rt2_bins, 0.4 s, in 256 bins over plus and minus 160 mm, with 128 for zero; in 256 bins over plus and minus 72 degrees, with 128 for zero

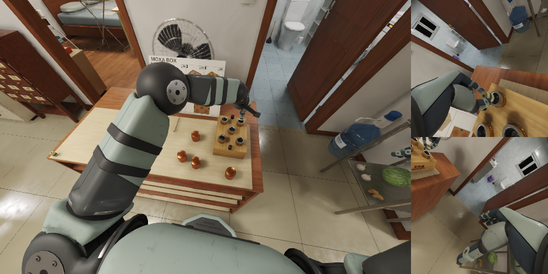R 345 -461 287, 1 0 -100, 100 -4 1, 81, tips 13 -10 103, 18 89 104, 3 90 105, -11 90 102. L 613 -75 144, 1 0 -100, -92 40 -1, 6, tips 12 -26 104, 13 -52 105, 6 -36 60, -8 -34 53. Base. Head 11 54. Camera 126 11 613, 57 11 -81, 19 -98 0

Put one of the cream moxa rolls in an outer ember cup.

0 128 128 128 128 128 128 0 128 128 128 128 128 128 128 128 128 128 128 128 128 128 126 128 128 128 255 128 128 128 128 128 128 128 128 128 128 128 128 128 128 128 128 128
